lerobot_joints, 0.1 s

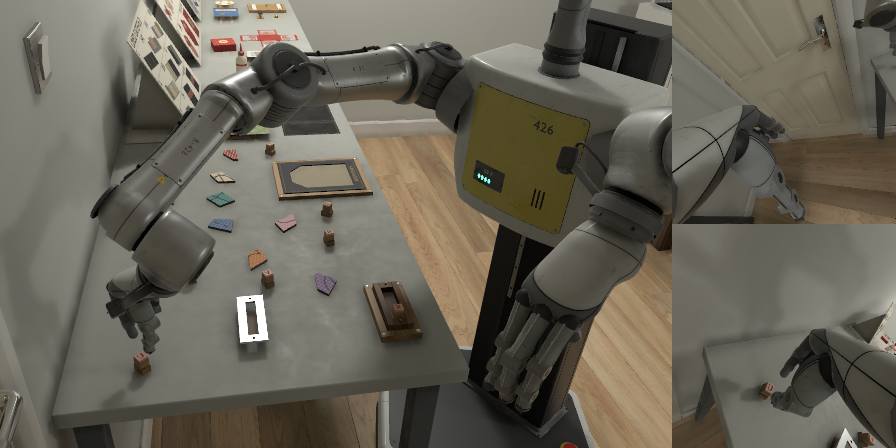R joints 101 24 -117 39 -82 90 -64, 771 -173 65, 0 0 -100, 7 -100 0, 14, tips 15 30 134, 16 72 136, 7 47 80, -11 43 71. L joints 60 78 -22 112 -103 95 -137, 551 308 264, 0 0 -100, -100 0 0, 104, tips 9 10 133, 25 -112 135, 6 -113 135, -11 -113 131. Torso joints 596. Base. Camera 1017 501 705, -57 -62 -54, -75 66 4
{"right_j1.pos": 101.0, "right_j2.pos": 24.0, "right_j3.pos": -116.5, "right_j4.pos": 39.3, "right_j5.pos": -81.9, "right_j6.pos": 90.4, "right_j7.pos": -64.5, "right_grip.pos": 14, "right_thumb_x.pos": 15.1, "right_thumb_y.pos": 29.6, "right_thumb_z.pos": 134.3, "right_index_x.pos": 16.3, "right_index_y.pos": 72.4, "right_index_z.pos": 135.8, "right_middle_x.pos": 6.6, "right_middle_y.pos": 47.2, "right_middle_z.pos": 80.0, "right_ring_x.pos": -11.2, "right_ring_y.pos": 43.4, "right_ring_z.pos": 70.9, "left_j1.pos": 60.1, "left_j2.pos": 77.8, "left_j3.pos": -22.0, "left_j4.pos": 111.7, "left_j5.pos": -102.9, "left_j6.pos": 94.8, "left_j7.pos": -137.4, "left_grip.pos": 100, "left_thumb_x.pos": 8.8, "left_thumb_y.pos": 9.9, "left_thumb_z.pos": 133.1, "left_index_x.pos": 24.9, "left_index_y.pos": -112.5, "left_index_z.pos": 134.8, "left_middle_x.pos": 6.5, "left_middle_y.pos": -112.6, "left_middle_z.pos": 135.3, "left_ring_x.pos": -11.4, "left_ring_y.pos": -113.2, "left_ring_z.pos": 131.3, "t1.pos": 596.3, "forward.pos": 0.0, "left.pos": 0.0, "turn_left.pos": 0.0}

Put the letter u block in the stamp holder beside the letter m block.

{"right_j1.pos": 98.9, "right_j2.pos": 22.5, "right_j3.pos": -116.7, "right_j4.pos": 37.0, "right_j5.pos": -82.5, "right_j6.pos": 89.0, "right_j7.pos": -64.6, "right_grip.pos": 14, "right_thumb_x.pos": 15.1, "right_thumb_y.pos": 30.1, "right_thumb_z.pos": 134.3, "right_index_x.pos": 16.5, "right_index_y.pos": 72.3, "right_index_z.pos": 135.7, "right_middle_x.pos": 6.5, "right_middle_y.pos": 47.3, "right_middle_z.pos": 80.3, "right_ring_x.pos": -11.2, "right_ring_y.pos": 43.3, "right_ring_z.pos": 71.0, "left_j1.pos": 60.1, "left_j2.pos": 77.9, "left_j3.pos": -21.9, "left_j4.pos": 111.7, "left_j5.pos": -102.8, "left_j6.pos": 94.9, "left_j7.pos": -137.4, "left_grip.pos": 100, "left_thumb_x.pos": 8.8, "left_thumb_y.pos": 9.9, "left_thumb_z.pos": 133.1, "left_index_x.pos": 24.9, "left_index_y.pos": -112.5, "left_index_z.pos": 134.8, "left_middle_x.pos": 6.5, "left_middle_y.pos": -112.6, "left_middle_z.pos": 135.3, "left_ring_x.pos": -11.4, "left_ring_y.pos": -113.2, "left_ring_z.pos": 131.3, "t1.pos": 596.3, "forward.pos": 0.2, "left.pos": -0.1, "turn_left.pos": 0.0}
